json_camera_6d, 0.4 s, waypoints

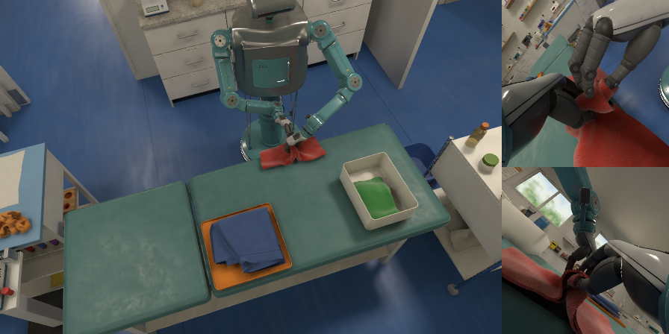R 215 -152 1850, 27 96 1, 10 -2 -100, 14, tips 15 33 124, 21 62 126, 4 61 125. L 228 -97 1851, 7 54 84, 96 -28 10, 11, tips 16 -35 123, 23 -60 125, 5 -62 125. Base. Camera 2253, -7 -54 -84
{"right": {"position": [0.215, -0.152, 1.850], "rotation": [0.957, -0.273, 0.098, 0.096, -0.022, -0.995], "gripper": 0.014, "thumb": [0.015, 0.033, 0.124], "index": [0.021, 0.062, 0.126], "middle": [0.004, 0.061, 0.125]}, "left": {"position": [0.228, -0.097, 1.851], "rotation": [-0.283, -0.794, 0.538, 0.956, -0.275, 0.097], "gripper": 0.011, "thumb": [0.016, -0.035, 0.123], "index": [0.023, -0.060, 0.125], "middle": [0.005, -0.062, 0.125]}, "base": [0.000, 0.000, 0.000]}

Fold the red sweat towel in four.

{"right": {"position": [0.214, -0.154, 1.851], "rotation": [0.957, -0.273, 0.098, 0.096, -0.022, -0.995], "gripper": 0.020, "thumb": [0.015, 0.029, 0.124], "index": [0.021, 0.064, 0.126], "middle": [0.004, 0.065, 0.125]}, "left": {"position": [0.228, -0.097, 1.850], "rotation": [-0.283, -0.794, 0.538, 0.957, -0.274, 0.098], "gripper": 0.000, "thumb": [0.019, -0.063, 0.111], "index": [0.020, -0.040, 0.116], "middle": [0.005, -0.051, 0.120]}, "base": [0.000, 0.000, -0.001]}
